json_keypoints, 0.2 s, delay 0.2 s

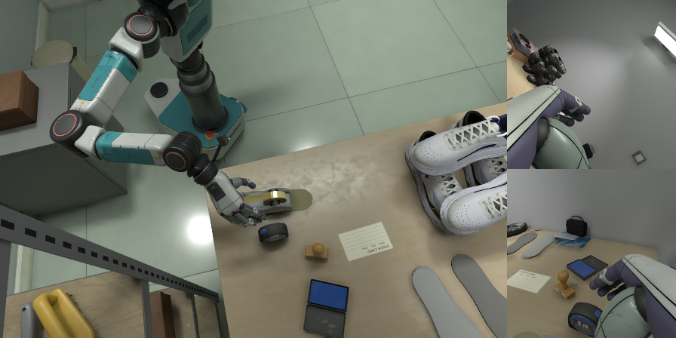R 627 -422 146, 44 42 -79, 75 -66 7, 76, tips 15 2 122, 21 93 122, 4 93 123, -13 94 119, -28 93 102. L 490 166 390, 24 -96 17, -97 -24 -1, 93, tips 15 10 122, 21 -103 119, 4 -105 123, -13 -106 119, -28 -102 98. Camera 827 -614 937, -29 30 -91, 83 55 -8
{"right": {"points": [574.0, -473.0, 240.6, 591.4, -390.8, 142.5, 663.1, -453.8, 149.1], "thumb": [15.1, 2.3, 122.2], "index": [20.8, 92.7, 122.1], "middle": [3.7, 93.1, 123.1], "ring": [-12.7, 93.7, 119.2], "little": [-27.6, 92.7, 102.4]}, "left": {"points": [462.0, 280.6, 369.0, 435.4, 152.2, 389.6, 545.2, 179.4, 390.2], "thumb": [15.0, 9.7, 122.0], "index": [21.3, -103.4, 119.1], "middle": [4.0, -104.9, 122.9], "ring": [-12.6, -105.6, 119.4], "little": [-28.4, -101.5, 98.4]}}

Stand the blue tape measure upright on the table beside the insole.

{"done": true}
